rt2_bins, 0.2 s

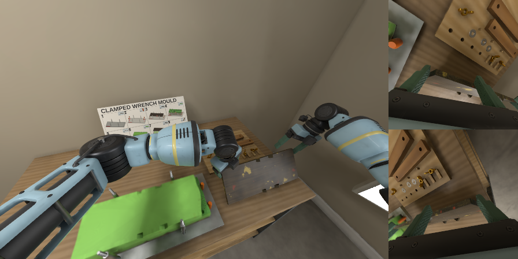R 564 -432 121, 2 37 -93, -1 -93 -37, 93. L 467 -139 119, 22 -26 -94, 58 -74 34, 93. Base. Head 0 40. Camera 154 0 582, 77 0 -64, 0 -100 0

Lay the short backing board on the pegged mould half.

0 126 130 141 128 128 128 46 125 131 140 128 128 128 45 128 128 128 128 128
